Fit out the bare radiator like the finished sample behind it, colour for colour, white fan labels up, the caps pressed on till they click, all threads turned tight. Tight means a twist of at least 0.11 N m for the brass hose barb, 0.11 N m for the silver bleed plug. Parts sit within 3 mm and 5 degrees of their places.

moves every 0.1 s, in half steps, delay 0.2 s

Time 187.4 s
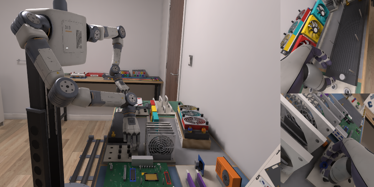C513 R492618479500600500525500403012t515531624i524558625m507557625r490540564l479539558e419553456 L467599602500600500433500575028t515475624i524432626m506432625r490460566l479461559e453483668

R456476544500462500500t501509498r500500497l501500498e478494465
R456480544500462500500t501510497r500500497l500500498
R456484544500460502500t501511497r500500497l500500498
R456484544500460502500l500500498
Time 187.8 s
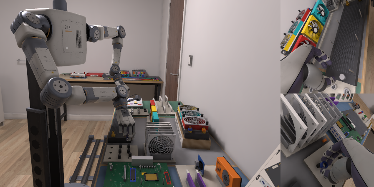C513 R483612487500600500550500413011t515531624i524558625m506557625r490540561l479540555e414552448 L467599602500600500433500575028t515475624i524432626m506432625r490460566l479461559e453483668

R456482544500462500500i498493498r500501497l500501498
R456482544500462500500e489492476
R456482544500460500500e493488476
R458484540500462500500t501512497m500495498r500501499l500501499
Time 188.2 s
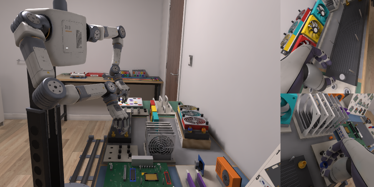C513 R472608498500600499575499434011t514531624i524558625m506557625r490541557l478541552e411551444 L467599602500600500433500575028t515475624i524432626m506432625r490460566l479461559e453483668

R464494538502468502500
R471504529500474502500r499501499
R483506517500484500500r499501499
hold
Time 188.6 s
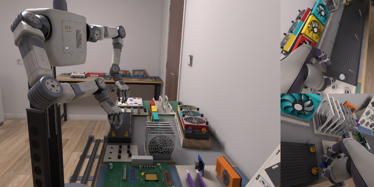C513 R465606504500600499587500451011t514531624i524558626m506557625r490542556l478542551e409550441 L467599602500600500433500575028t515475624i524432626m506432625r490460566l479461559e453483668

R500502502
hold
R500502500
R500514498504500498500
R502526496508500494500
